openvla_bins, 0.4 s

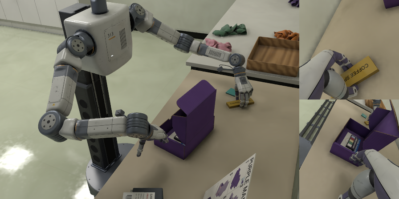R -1 183 1176, -9 77 64, 66 -43 61, 96, tips 15 -12 123, 21 106 124, 5 106 125, -13 107 122, -28 103 103. L 480 12 1583, 7 83 55, -20 -53 83, 42, tips 15 -20 124, 23 -77 125, 6 -77 125, -10 -40 64, -21 -39 57. Base. Camera 964, -7 -82 -57

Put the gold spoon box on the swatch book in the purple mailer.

128 128 128 128 128 128 255 128 128 128 128 128 128 128 128 128 128 128 128 128 128 128 128 128 128 128 128 128 60 128 124 127 128 132 127 128 132 128 128 128 125 128 128 127 128 128 128
